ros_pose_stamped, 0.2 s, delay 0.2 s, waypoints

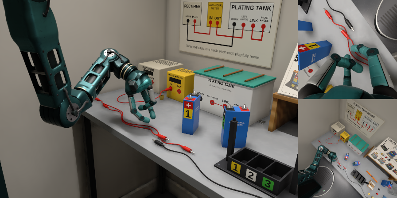R 410 -73 65, 11 -45 -89, -18 87 -47, 30, tips 0 30 107, 17 10 152, -18 10 152. Base. Camera -183 -644 437, 67 66 -35, 70 -71 0
pose: {position: {x: 0.4095, y: -0.0734, z: 0.0648}, orientation: {x: -0.102, y: 0.965, z: -0.238, w: 0.029}}
gripper: {position: 0.0299}
thumb: {thumb_x: 0.0000, thumb_y: 0.0297, thumb_z: 0.1069}
index: {index_x: 0.0172, index_y: 0.0099, index_z: 0.1522}
middle: {middle_x: -0.0175, middle_y: 0.0101, middle_z: 0.1523}
base: {forward: 0.0000, left: 0.0000, turn_left: 0.000}

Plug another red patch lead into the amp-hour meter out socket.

pose: {position: {x: 0.3967, y: -0.0861, z: 0.0510}, orientation: {x: -0.066, y: 0.968, z: -0.240, w: 0.016}}
gripper: {position: 0.0306}
thumb: {thumb_x: 0.0000, thumb_y: 0.0296, thumb_z: 0.1069}
index: {index_x: 0.0171, index_y: 0.0100, index_z: 0.1523}
middle: {middle_x: -0.0177, middle_y: 0.0105, middle_z: 0.1517}
base: {forward: 0.0005, left: 0.0000, turn_left: 0.000}
